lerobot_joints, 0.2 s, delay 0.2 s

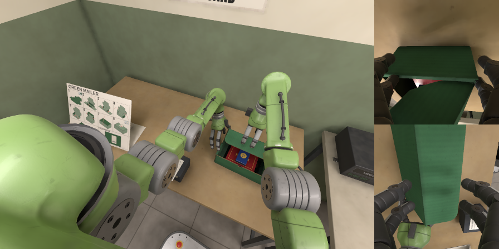R joints -22 34 45 32 66 -153 -94, 586 16 250, -7 0 -100, -100 -2 7, 70, tips 19 -43 145, 18 43 145, -18 44 145, -18 -43 145. L joints 2 48 10 25 56 -112 -151, 630 137 81, -14 -34 -93, 99 -10 -12, 120, tips 18 68 147, 18 -68 146, -18 -69 146, -18 68 146. Torso joints 756. Base. Camera 99 40 818, 55 33 -77, 51 -86 0
{"right_j1.pos": -22.2, "right_j2.pos": 34.0, "right_j3.pos": 45.2, "right_j4.pos": 31.8, "right_j5.pos": 66.0, "right_j6.pos": -153.1, "right_j7.pos": -93.6, "right_grip.pos": 56, "right_thumb_x.pos": 18.6, "right_thumb_y.pos": -42.8, "right_thumb_z.pos": 145.2, "right_index_x.pos": 18.4, "right_index_y.pos": 43.4, "right_index_z.pos": 145.2, "right_middle_x.pos": -18.4, "right_middle_y.pos": 43.5, "right_middle_z.pos": 145.1, "right_ring_x.pos": -18.4, "right_ring_y.pos": -43.0, "right_ring_z.pos": 145.0, "left_j1.pos": 2.4, "left_j2.pos": 48.2, "left_j3.pos": 9.6, "left_j4.pos": 24.8, "left_j5.pos": 56.4, "left_j6.pos": -112.4, "left_j7.pos": -151.1, "left_grip.pos": 95, "left_thumb_x.pos": 18.3, "left_thumb_y.pos": 67.8, "left_thumb_z.pos": 146.7, "left_index_x.pos": 18.4, "left_index_y.pos": -67.9, "left_index_z.pos": 146.4, "left_middle_x.pos": -18.4, "left_middle_y.pos": -68.6, "left_middle_z.pos": 146.4, "left_ring_x.pos": -18.4, "left_ring_y.pos": 67.8, "left_ring_z.pos": 146.4, "t1.pos": 755.6, "forward.pos": 0.0, "left.pos": 0.0, "turn_left.pos": 0.0}

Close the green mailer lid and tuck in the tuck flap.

{"right_j1.pos": -20.8, "right_j2.pos": 43.1, "right_j3.pos": 38.1, "right_j4.pos": 25.2, "right_j5.pos": 66.9, "right_j6.pos": -152.5, "right_j7.pos": -95.1, "right_grip.pos": 56, "right_thumb_x.pos": 18.6, "right_thumb_y.pos": -42.6, "right_thumb_z.pos": 145.2, "right_index_x.pos": 18.4, "right_index_y.pos": 43.5, "right_index_z.pos": 145.2, "right_middle_x.pos": -18.4, "right_middle_y.pos": 43.2, "right_middle_z.pos": 145.1, "right_ring_x.pos": -18.4, "right_ring_y.pos": -42.7, "right_ring_z.pos": 145.0, "left_j1.pos": 2.2, "left_j2.pos": 45.6, "left_j3.pos": 10.5, "left_j4.pos": 27.0, "left_j5.pos": 55.4, "left_j6.pos": -111.0, "left_j7.pos": -151.8, "left_grip.pos": 95, "left_thumb_x.pos": 18.3, "left_thumb_y.pos": 67.9, "left_thumb_z.pos": 146.6, "left_index_x.pos": 18.4, "left_index_y.pos": -68.1, "left_index_z.pos": 146.4, "left_middle_x.pos": -18.4, "left_middle_y.pos": -41.7, "left_middle_z.pos": 150.5, "left_ring_x.pos": -18.4, "left_ring_y.pos": 59.9, "left_ring_z.pos": 148.1, "t1.pos": 755.0, "forward.pos": 0.0, "left.pos": 0.0, "turn_left.pos": 0.0}
